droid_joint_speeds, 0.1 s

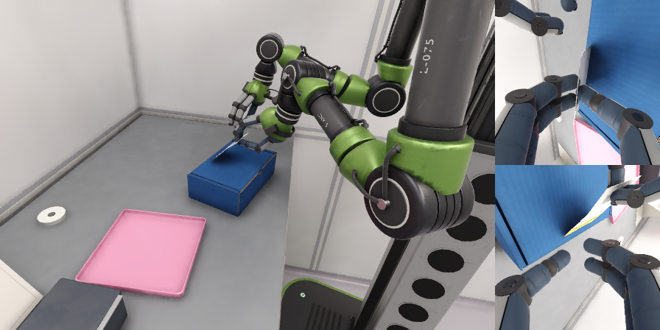R joints -13 -5 118 2 -104 -67, 449 -42 155, 21 69 -70, 3 71 71, 14, tips 0 -16 146, 12 15 147, -12 14 146. L joints -45 -19 127 -10 -96 41, 398 38 155, 82 -3 -58, -57 2 -82, 0, tips 0 7 144, 12 -6 146, -12 -6 146. Torso joints 752. Base. Camera 108 674 512, 33 -78 -53, -91 -42 6

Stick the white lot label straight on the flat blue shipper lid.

[-0.32, 0.04, -0.19, -0.05, 0.16, 0.30, 0.89, 0.000, 0.000, 0.000, 0.000, 0.000, 0.000, 0.000, 0.000, 0.000, -0.04, -0.05, -0.14, 0.07, 0.10, 0.07, 1.00, 0.000, 0.000, 0.000, 0.000, 0.000, 0.000, 0.000, 0.000, 0.000, 0.000, 0.000, 0.000, 0.00]
